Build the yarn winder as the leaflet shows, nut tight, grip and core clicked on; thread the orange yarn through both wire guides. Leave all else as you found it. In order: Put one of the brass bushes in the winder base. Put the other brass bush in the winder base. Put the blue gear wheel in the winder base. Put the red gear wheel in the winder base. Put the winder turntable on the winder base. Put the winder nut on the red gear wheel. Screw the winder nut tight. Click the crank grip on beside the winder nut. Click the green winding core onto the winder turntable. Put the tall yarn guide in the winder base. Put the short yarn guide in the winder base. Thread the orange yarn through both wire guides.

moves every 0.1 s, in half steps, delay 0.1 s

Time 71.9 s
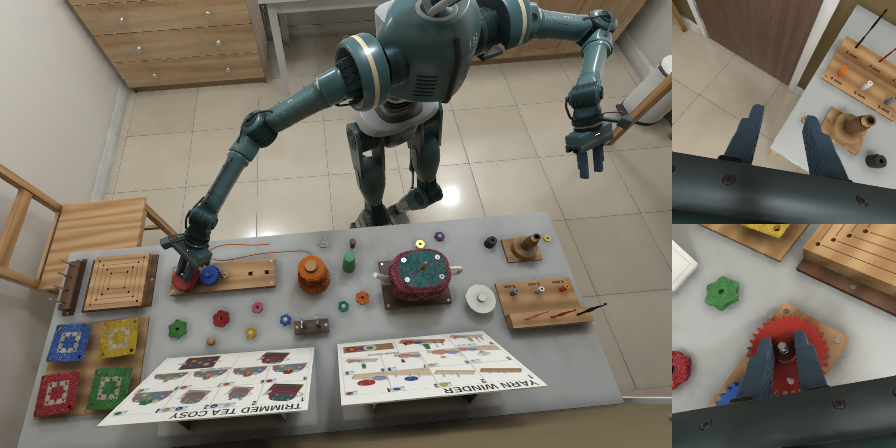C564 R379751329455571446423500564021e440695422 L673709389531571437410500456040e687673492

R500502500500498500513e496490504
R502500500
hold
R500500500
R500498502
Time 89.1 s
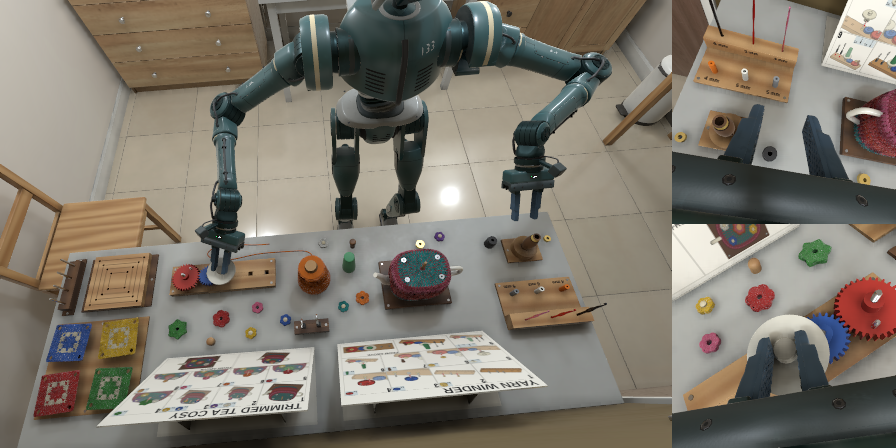C564 R410744331478568430405501530031e413698444 L618709355507571430400500491040e667672447

hold
R502496502
R506480508
R514464516500498500504
R536462522500494500500
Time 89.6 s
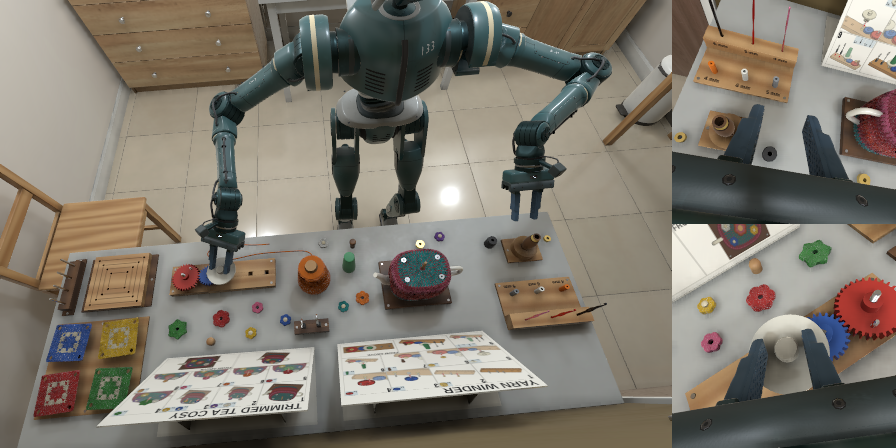C564 R411741332478568430405500530036e411696445 L618709355507571430400500491040e667672447

R562472524502488500500e492490518
R584486526502482500500e498498516
R596496530502478500500e500502516
R600502534502478500500e504508514
R598504536502482500500e506514512
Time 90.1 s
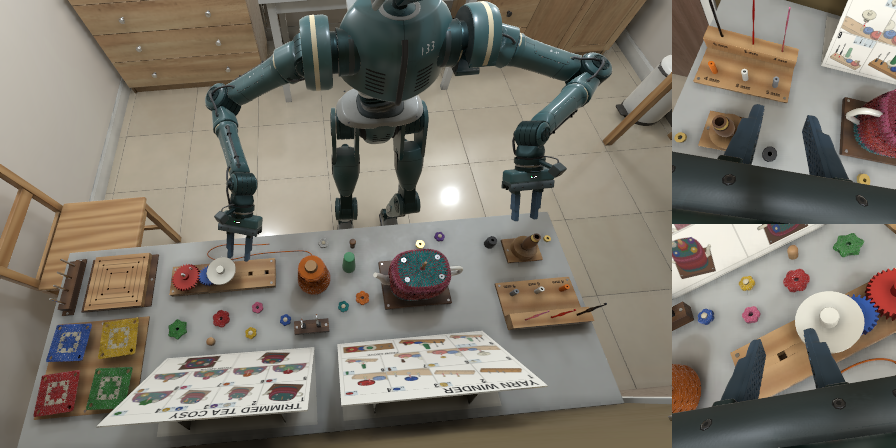C564 R431736340489568428401500515040e411695450 L618709355507571430400500491040e667673447

R598502538500486500500e512522510
R596502540500486500500e514524508
R596502540502484500500e514524504
R598502540502482500500e518526500
R598502540502482500500e520530496
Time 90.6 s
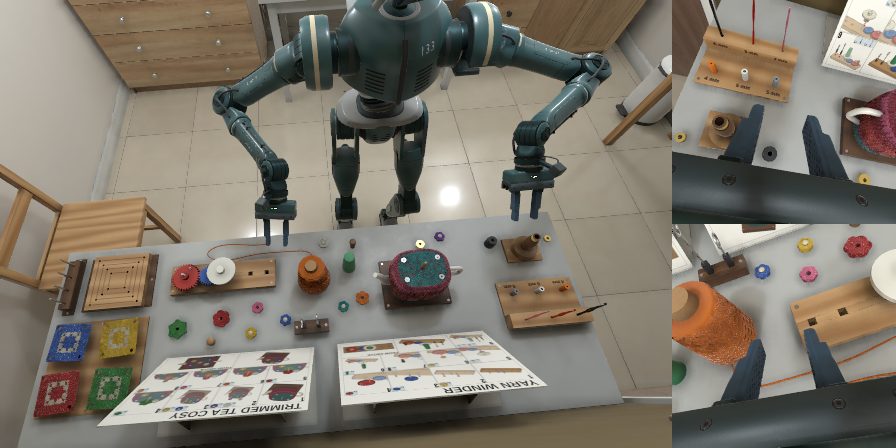C564 R458736351499569428400500501040e415702451 L618709355507571430400500491040e667672447

R598502540502482500500e524534492
R600504536502482500500e532540488
R602506532502482500500e540546484
R602510526502480500500e546550480
R602512522502480498500e552550478
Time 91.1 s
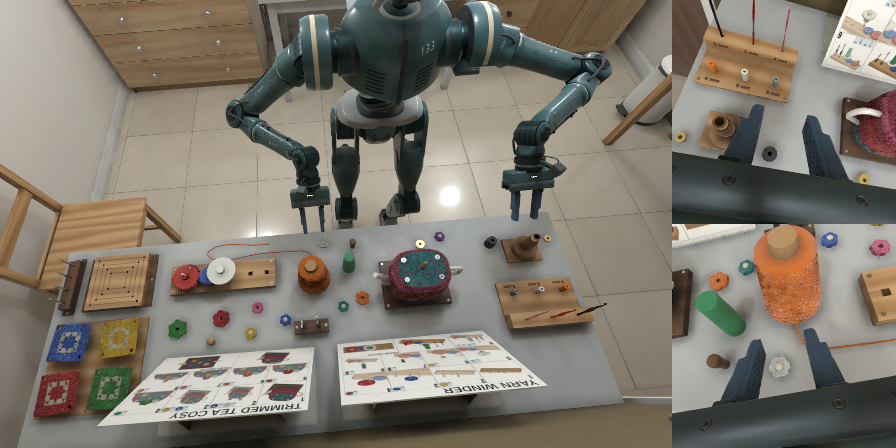C564 R485737361511570429401499484040e425714448 L618709355507571430400500491040e667673447

R602512518502482498500e558548474
R604514514502482500500e564546470
R604518508500480500500e568540468
R604520504500480500500e568536470
R604520502502482500500e570532468
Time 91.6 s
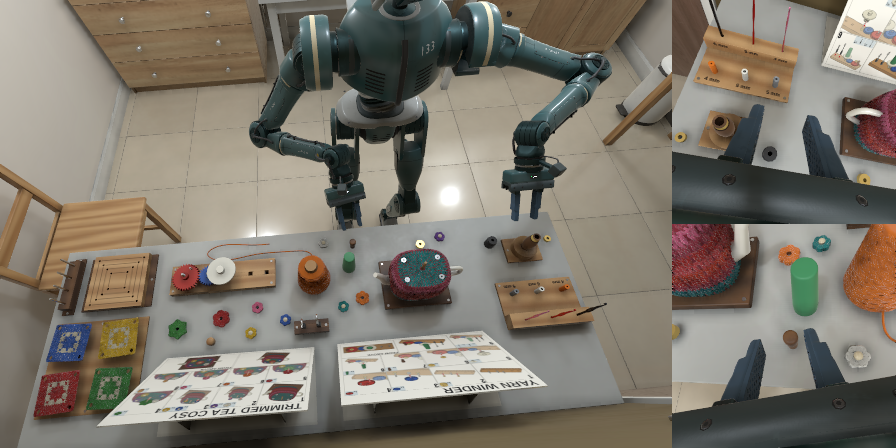C564 R514741365524570433406500466040e442726440 L618709355507571430400500491040e667673447

R604520500502482500500e570526466
R604522500502482500500e570520468
R602522498502482500500e568516470
R602520498502482500500e568512470
R596520500500482500500e564506472
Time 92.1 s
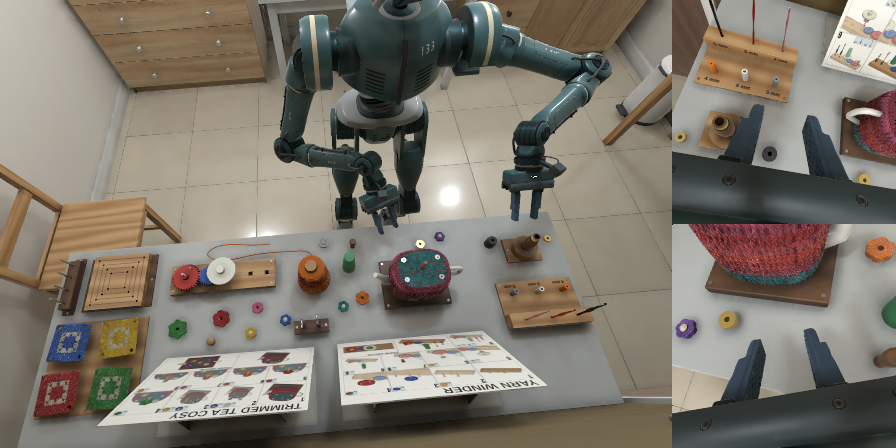C564 R542746365534572439413500451040e462731431 L618709355507571430400500491040e667673447

R582516500500484500500e554502478
R562512500502488500500
R532506500
R510502500500498498500
hold
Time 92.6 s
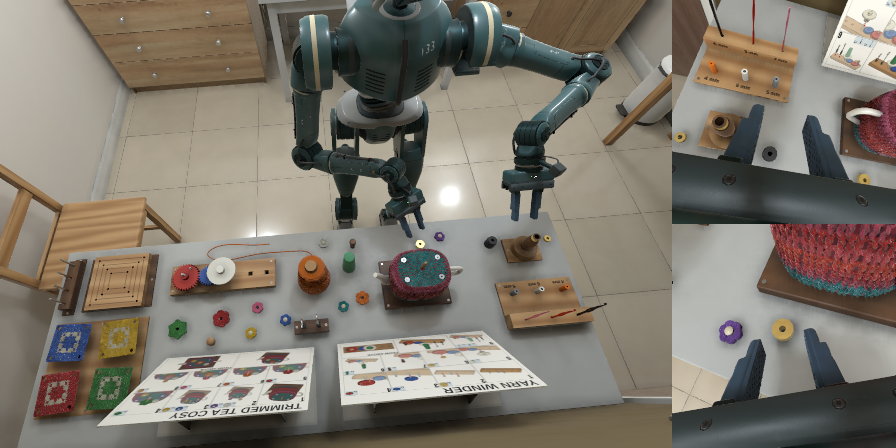C564 R559749365540572443418500442040e471731427 L618709355507571430400500491040e667672447

hold
R510512484500508500500
R522524470500514500500
R522530468500514500500
R516534474500512500500
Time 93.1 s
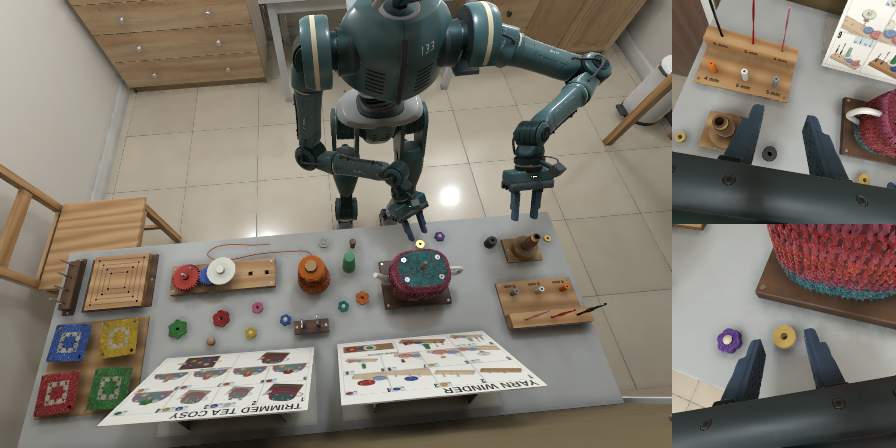C564 R562753361537572441415500447040e477731426 L618709355507571430400500491040e667672447

R510534486500508500500
R506532494
R500520498
hold
hold
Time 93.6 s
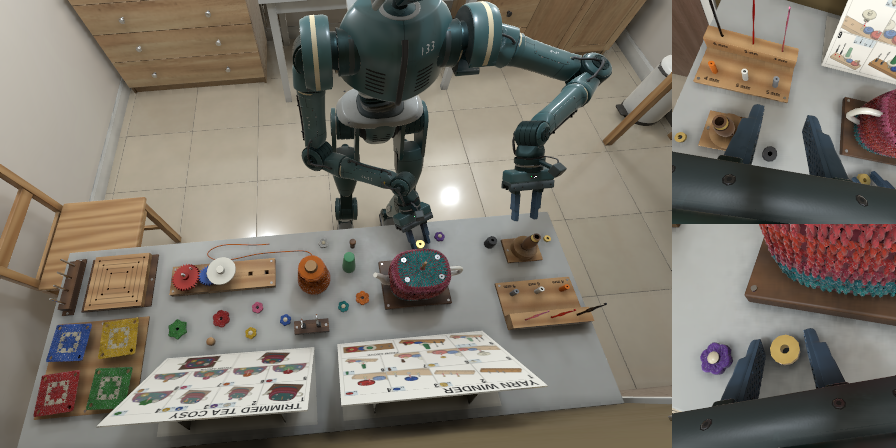C564 R564760358534572440413500451040e479731426 L618709355507571430400500491040e667672447

R500500500500500500460
hold
hold
hold
R500496500
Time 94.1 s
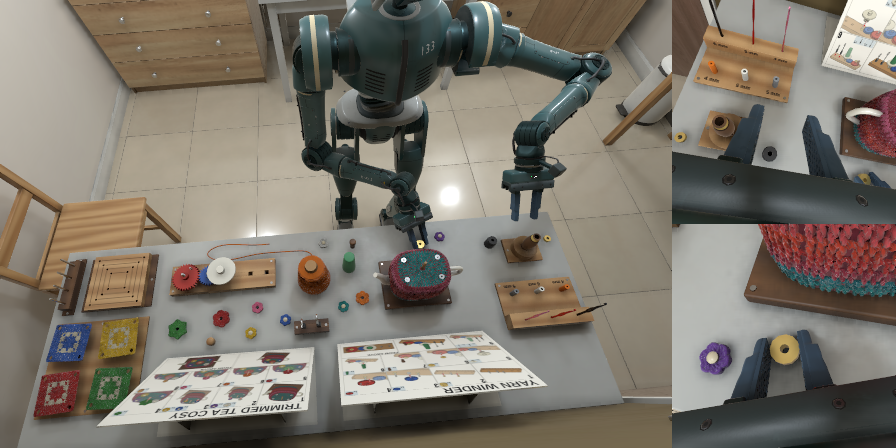C564 R564760358534572440413500451027e479731427 L618709355507571430400500491040e667672447

R500476500
R500452500e508498494
R500442500e510498492
R502446500
R502468500
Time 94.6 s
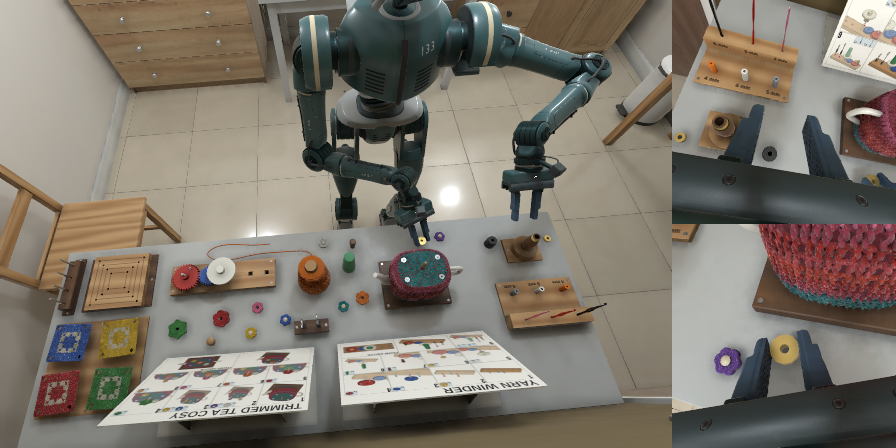C564 R564750358534572440413500451027e481731424 L618709355507571430400500491040e667673447

hold
R500498500
hold
R496498500
R478492498500504500500
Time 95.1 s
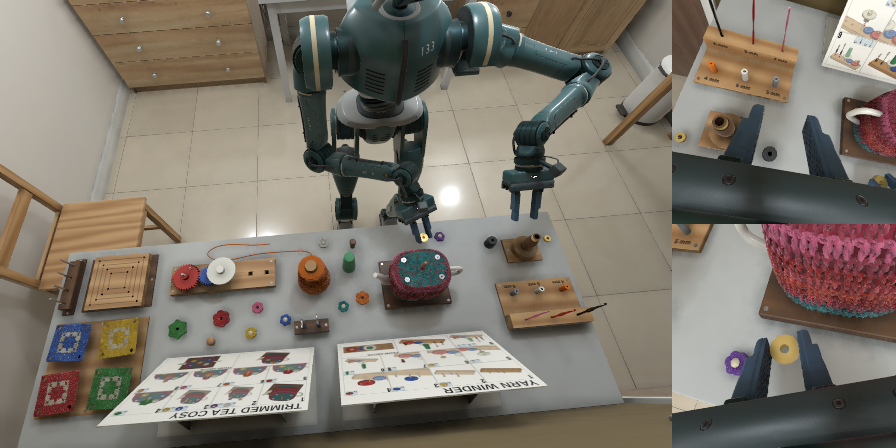C564 R563747358534572439413500451027e481731424 L618709355507571430400500491040e667673447

R454482498500510500500
R432472498500516500500
R416466498500518502500e460504516
R408464498500518502500e458502518
R406462498500520500500e456500514
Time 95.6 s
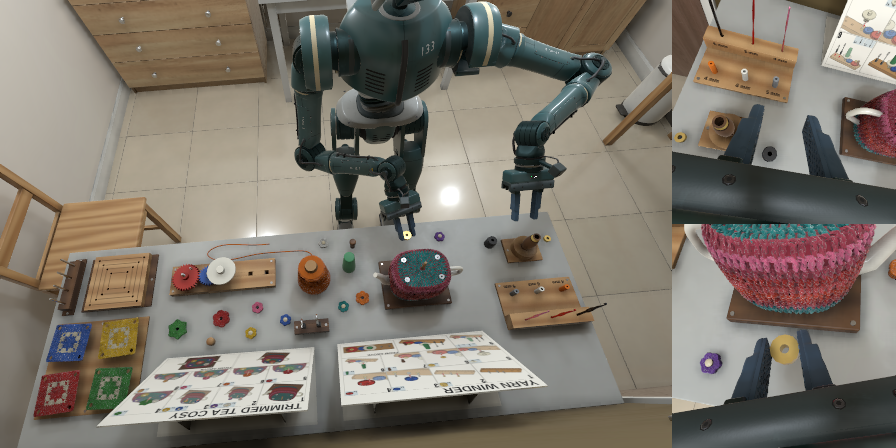C564 R545740357525572436407500463027e471731427 L618709355507571430400500491040e667672447

R406462498500522500500e456498512
R406464496500520502500e458496510
R408464496500520502500
R410464498500520500500
R424468498500516500500
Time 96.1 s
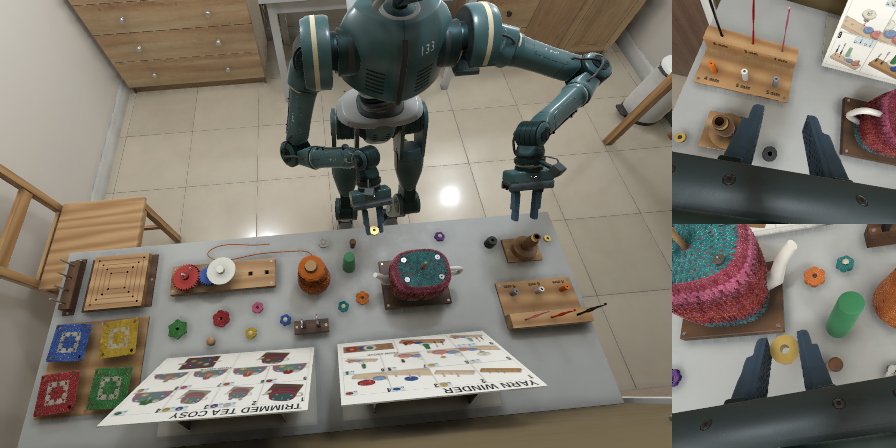C564 R519730357513572432402500482027e459730430 L618709355507571430400500491040e667672447

R444476498500512500500
R470488500
hold
hold
hold
hold
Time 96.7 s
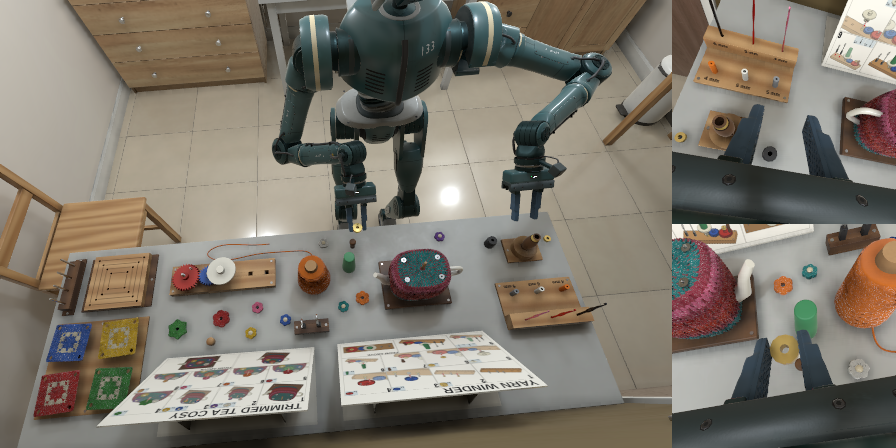C564 R511727357509572431401500487027e455729430 L618709355507571430400500491040e667672447

B500499500
B504496494
B510489482
B516482468
R496502496 B522475458
Re506504504 B526470451
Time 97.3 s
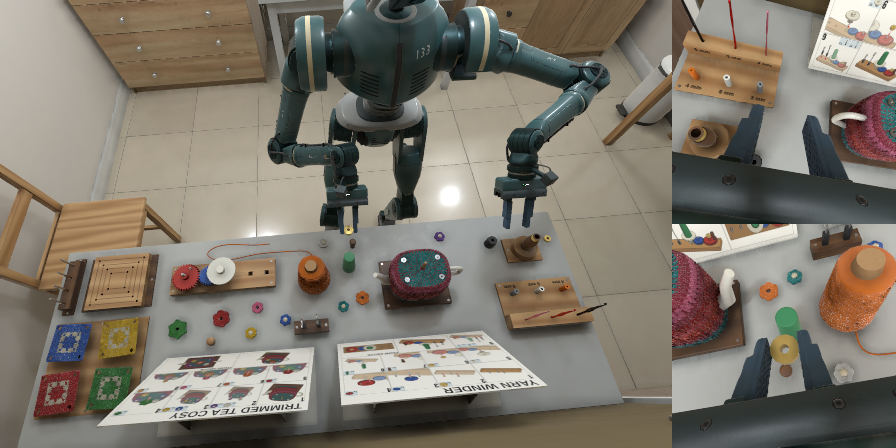C564 R499727353504572431400500494027e445729430 L605709344502571430400500497040e658672429

B529467445
B529466443
B528467445
B525471451
B522476459
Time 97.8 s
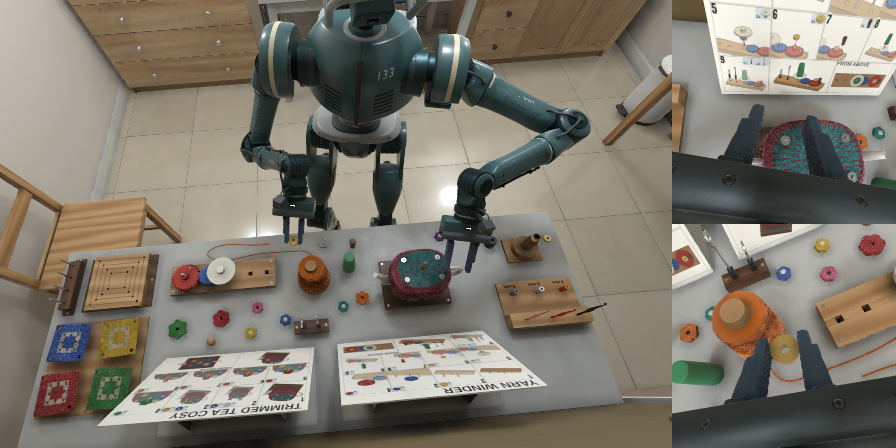C564 R458727346490572432401500514027e423729433 L560709316488572431402500518040e630673388

B516482469
B510489481
hold
hold
R478504496500504500500 B500500500
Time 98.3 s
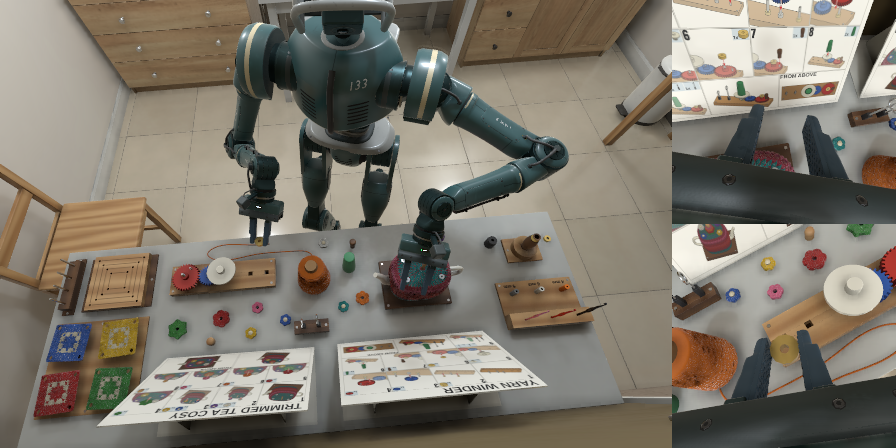C564 R442727346485572433402500522027e416729435 L541709308482571432403500526040e620673377

R448512488500510500500
R420520482500514500500
R408522482500518500500e476490518
R404522482498520500500e478492516
R400524480498520500500e478490512
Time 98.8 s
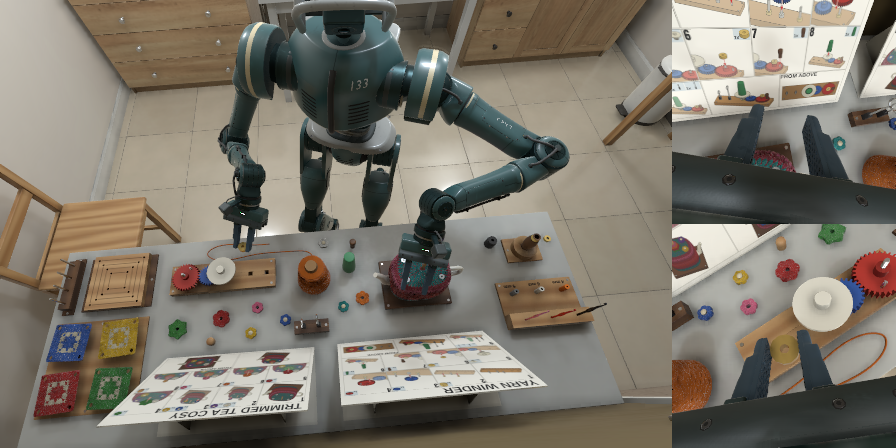C564 R424731342477572435406500534027e409727439 L541709308482571432403500526040e620673377

R398524480500520500500e478488506
R400522480500520500500e482488500
R400522480498520502500e484490496
R404522482500518500500e484490492
R420518484500516500500e488492490
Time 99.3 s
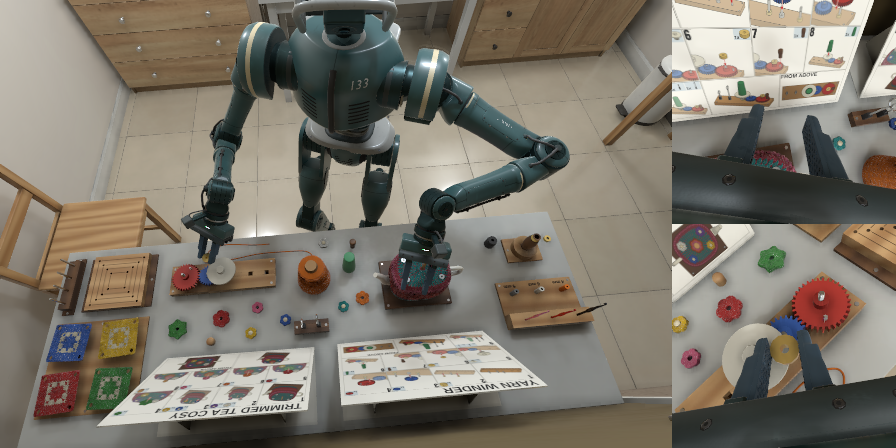C564 R396738336465572440414500551027e404724439 L541709308482571432403500526040e619673377

R438512488500512502500e492494490
R466508494500506502500
hold
hold
hold
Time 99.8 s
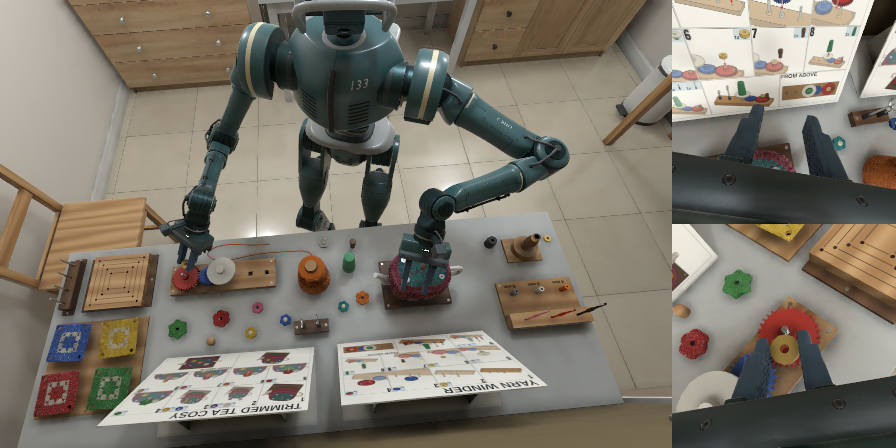C564 R385741334461572443418500557027e403723437 L541709308482571432403500526040e619673377

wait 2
R500500498
R496498494
R494498492
R494500492
R494500492498500498500
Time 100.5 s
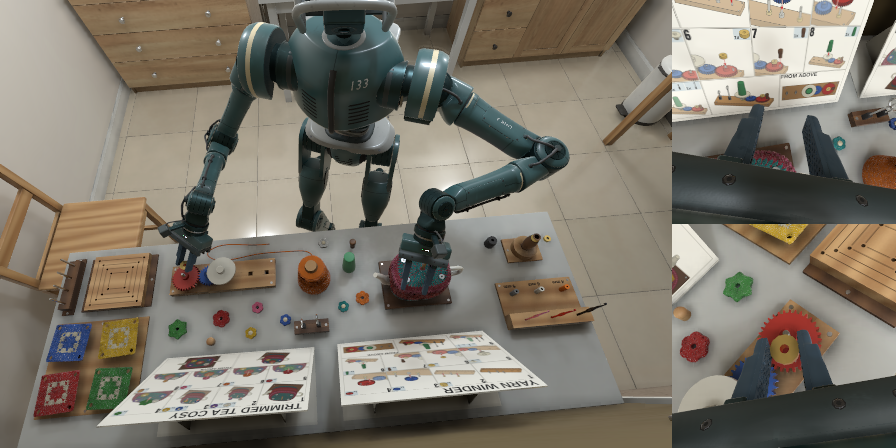C564 R384741333461572443418500557027e402722436 L541709308482571432403500526040e619673377

R492500490
R492500490
R494500492
R494502492
R494506492
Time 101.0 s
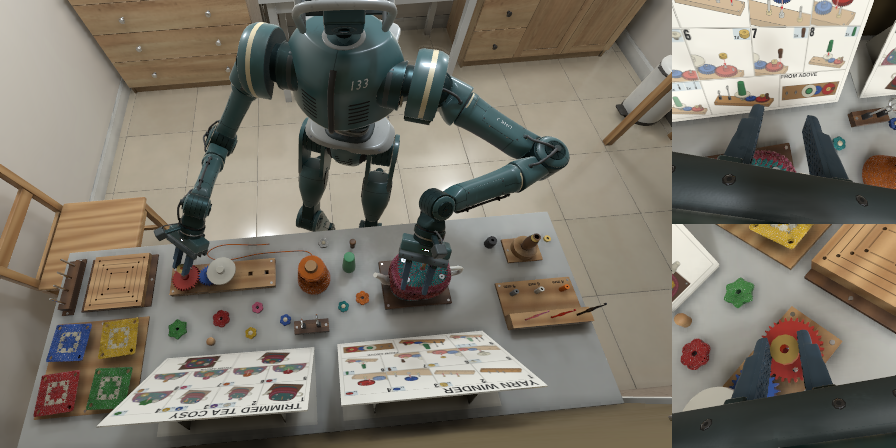C564 R382741330461572442418501557027e402722434 L541709308482571432403500526040e619673377

R494506492
R494506494
R496506494
R498506496
R498510498500502500500
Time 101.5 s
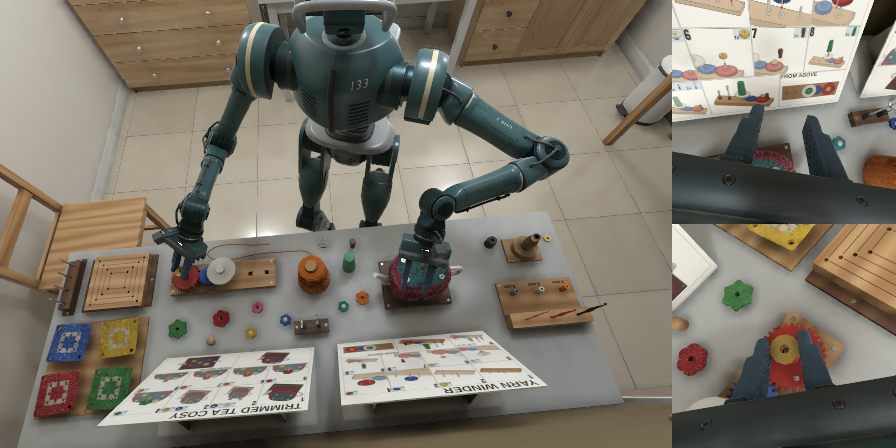C564 R381743328461572442418501557027e402722433 L541709308482571432403500526040e619673377

R498512500
R500512500
R502510500
R500510500
R500506500
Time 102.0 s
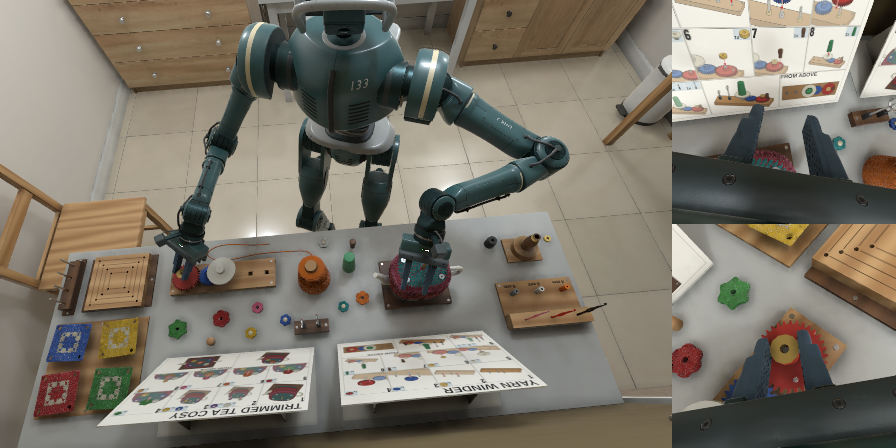C564 R381746328461572443418501557027e403722433 L541709308482571432403500526040e619673377

R500500500
hold
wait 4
R500500500500500500514
hold
hold
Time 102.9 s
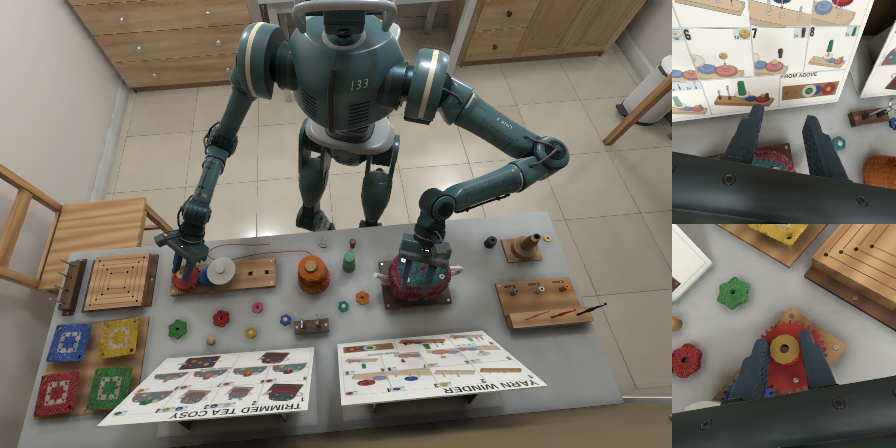C564 R381746328461572443418501557039e403722433 L541709308482571432403500526040e619673377

hold
R500500500502500498500
R500500500508500494500
R500500500516500490500
R500500502522500484500
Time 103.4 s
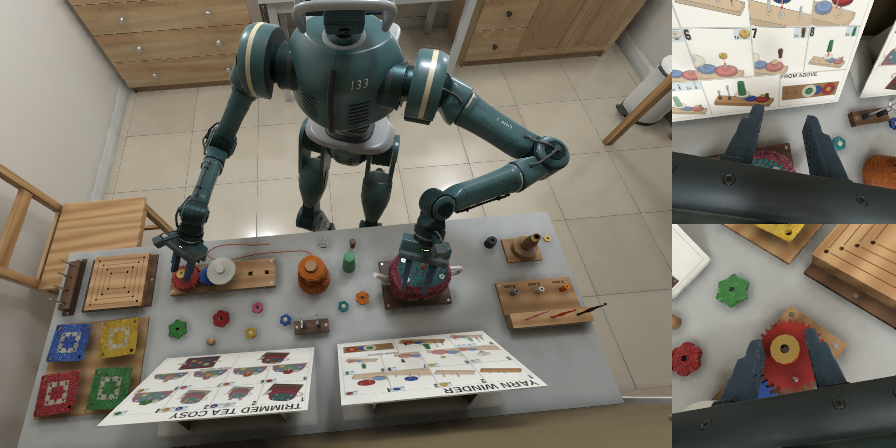C564 R381746328464577447418501557041e402721430 L541709308482571432403500526040e619673377

R500500502524500482500
R502500502526500482500
R504502502528500482500
R502502502528500480500
R502502502526498480500
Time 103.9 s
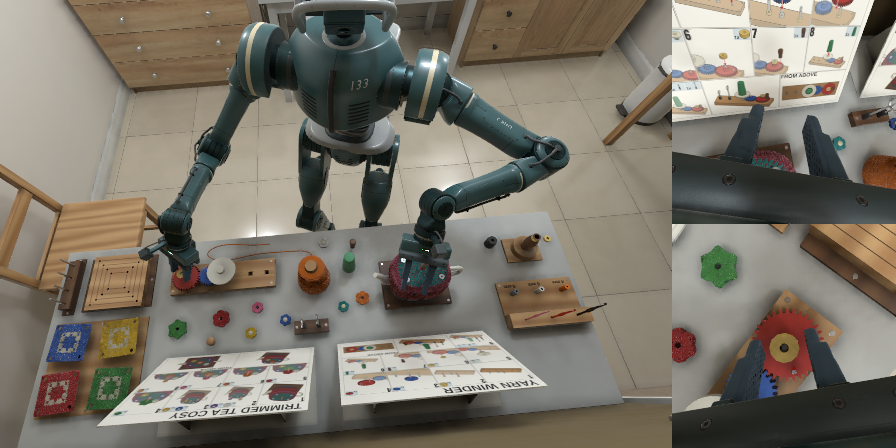C564 R381746329478593469418500557041e400715418 L541709308482571432403500526040e619673377

R502502502526500480500
R502502504526500482500
R502502502526500482500
R502504502526500482500
R502502502522500486500e494462466
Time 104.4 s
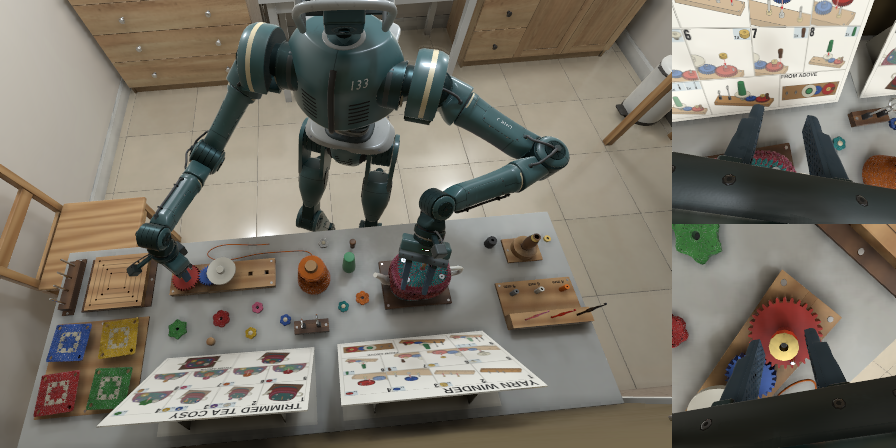C564 R381747329496600493418500557041e400706405 L541709308482571432403500526040e619673377

R502500502514500490500
R500500502506500494500
R500502500502500498500
R500500500
R500498500500500500460
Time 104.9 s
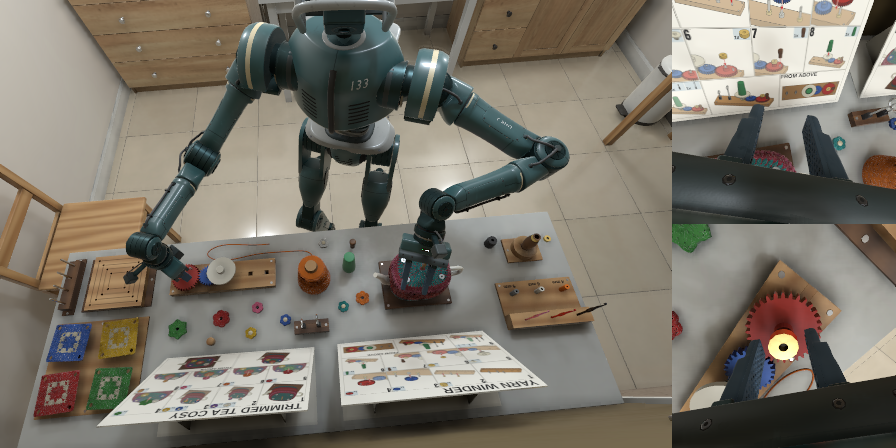C564 R382747330501600500418500557041e399702402 L541709308482571432403500526040e619673377

R500500500
hold
hold
hold
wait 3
R500500500500546502500
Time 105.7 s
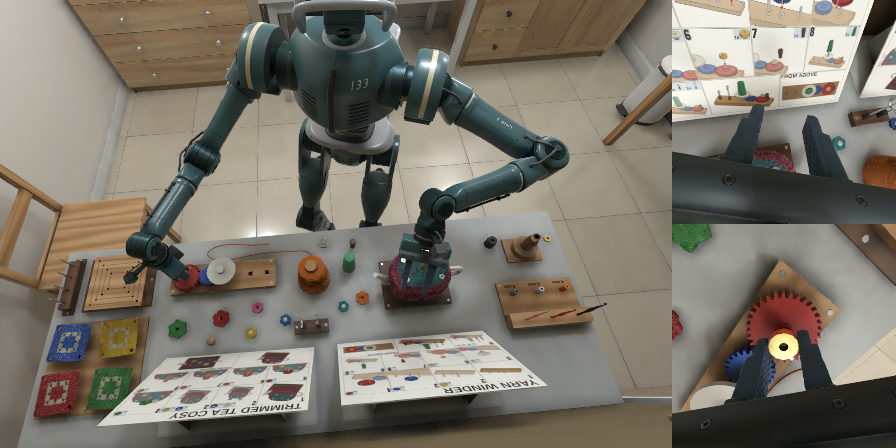C564 R382747330501600500418501557027e399702402 L541709308482571432403500526040e619673377

R500500500500592502500
R500500500500608502500
R500500500502608502500
R498500500502608500500
R498500500502608500500
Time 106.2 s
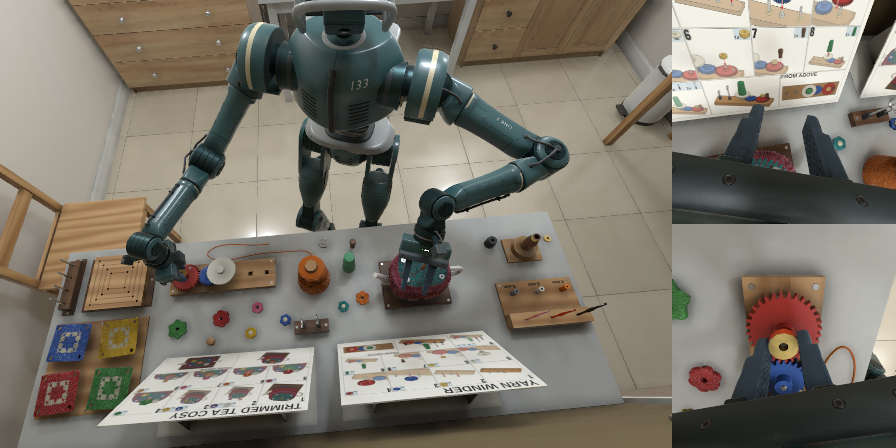C564 R382747329501600500488500599027e404704400 L541709308482571432403500526040e619673377

R498500500502608502500e528508486
R498500500502608502500
R500500500502610500500
R500500502502610500500
R500500502502610500500
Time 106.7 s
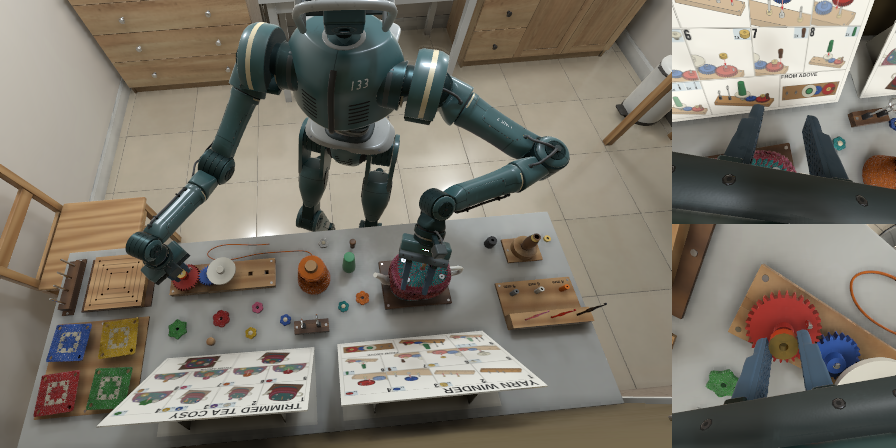C564 R381747329501600500579500561027e411706397 L541709308482571432403500526040e619673377

R500500502502608500500
R500502502502608500500
R500502502502610500500
R502502502502608500500
R502502502502608498500
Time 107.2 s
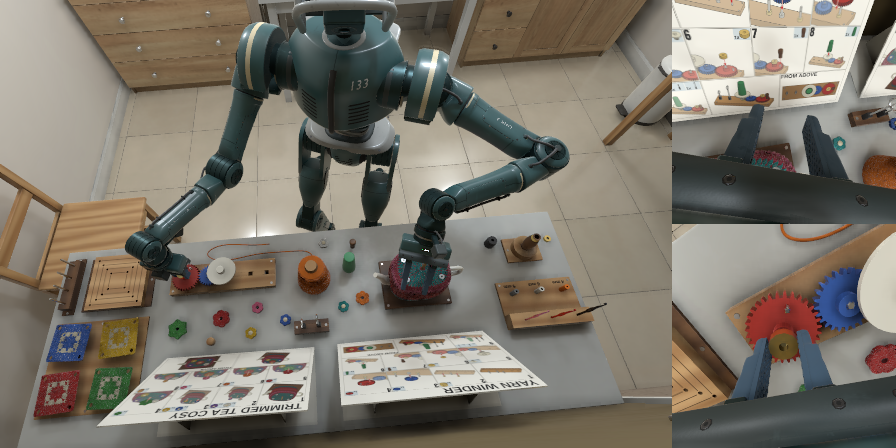C564 R381747329500600500593499464027e417707393 L541709308482571432403500526040e619673377

R504500502502608498500
R504500502502608500500
R504500502502608500500
R504500502502608498500
R506500502502606498500
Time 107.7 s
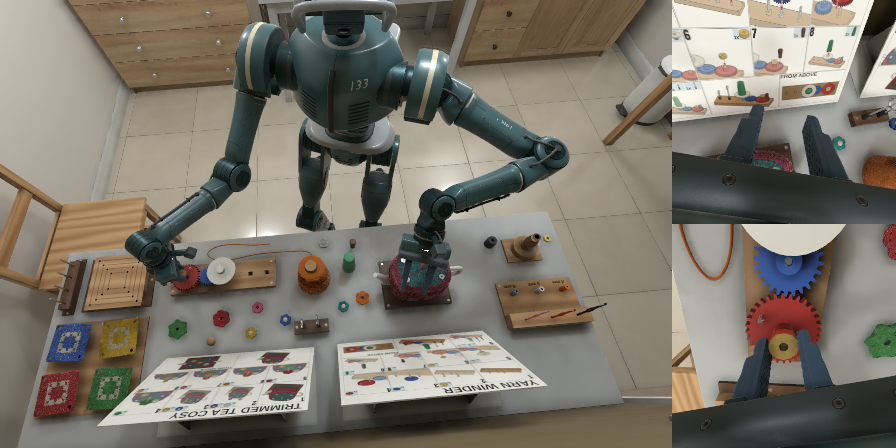C564 R381747330501600499517499402027e423706390 L541709308482571432403500526040e619673377

R506500500502600500514
R506500500502564500500
R506500500502522498500
hold
R500500500500492500500
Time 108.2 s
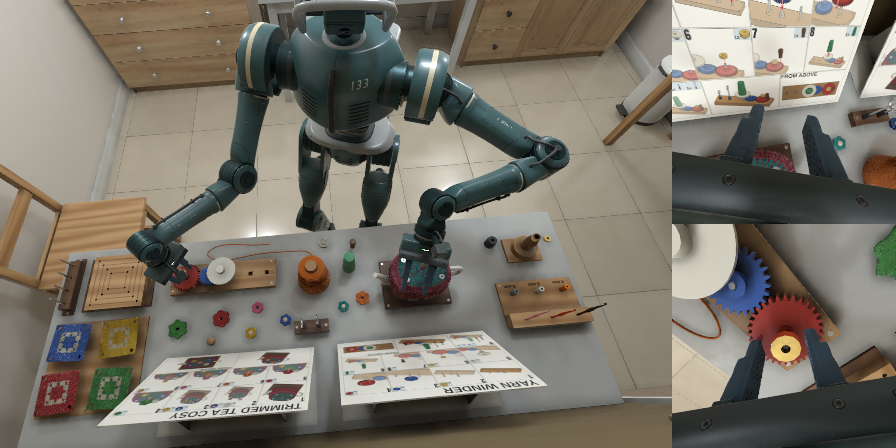C564 R382747330501600500460501408041e426705388 L541709308482571432403500526040e619673377

R500500498498454500500
R500500498498414498500
R498500500500394498500
R500500500500392500500
R500500502498390500500
